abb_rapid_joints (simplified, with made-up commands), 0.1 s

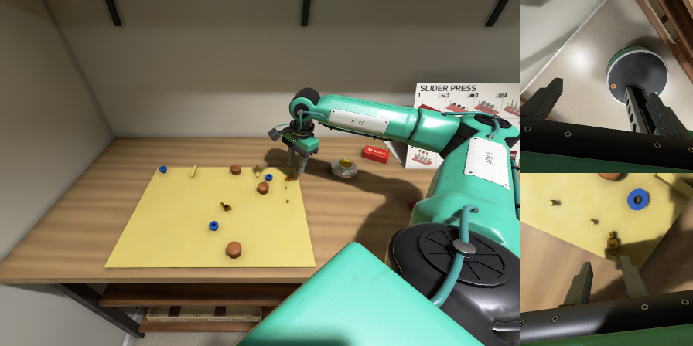R joints 75 81 -75 112 -92 91 120, 482 -476 77, 0 0 -100, 100 -1 0, 37. L joints 7 122 23 126 132 -93 42, 351 351 328, 0 0 -100, 0 -100 0, 110. Torso joints 612. Base. Head -37 42. Camera 121 -51 530, 59 -45 -67, -61 -80 0
T_ROB_R: MoveAbsJ [75.4,81.4,-74.7,111.7,-91.9,91.3,120.5], v10, fine, tool0;
T_ROB_R: g_MoveTo 36.9;
T_ROB_L: MoveAbsJ [6.7,121.5,22.8,126.4,132.4,-92.6,42.0], v10, fine, tool0;
T_ROB_L: g_MoveTo 110.0;
Set_torso [611.8];
Set_base [0.0,0.0,0.0];
Set_head [-37.3,41.6];

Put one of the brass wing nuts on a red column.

T_ROB_R: MoveAbsJ [74.6,79.6,-75.1,110.8,-93.0,90.1,120.9], v150, fine, tool0;
T_ROB_L: MoveAbsJ [6.8,121.5,22.7,126.4,132.4,-92.6,42.0], v10, fine, tool0;
Set_base [0.2,0.2,0.0];
Set_head [-37.1,41.6];
